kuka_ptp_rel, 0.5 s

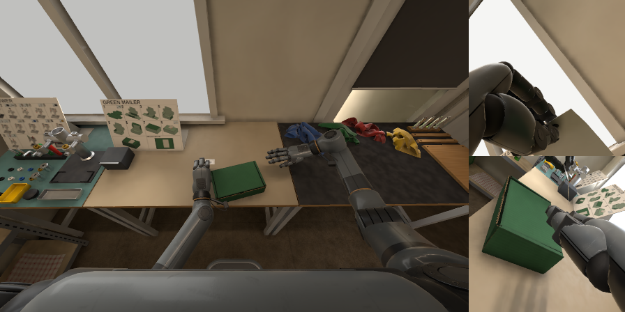R joints 25 32 -4 51 -97 87 77, 554 -253 925, 2 22 -97, 6 97 22, 28, tips 58 103 74, 33 143 97, 6 153 101, -22 144 97. L joints -20 12 -34 113 72 38 -76, 515 123 989, 89 11 -44, -43 -4 -90, 0, tips 17 -41 123, 24 -53 124, 6 -55 123, -13 -52 120. Torso joints 800. Base. Head 0 52. Camera 125 0 1548, 61 0 -79, 0 -100 0

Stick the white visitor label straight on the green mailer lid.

R: PTP_REL {A1 5.43, A2 -2.38, A3 -1.43, A4 -11.36, A5 -0.96, A6 -1.14, A7 -7.00}
R: GRIP(28.2)
L: PTP_REL {A1 14.50, A2 -3.11, A3 -17.83, A4 -11.68, A5 7.93, A6 25.54, A7 -9.85}
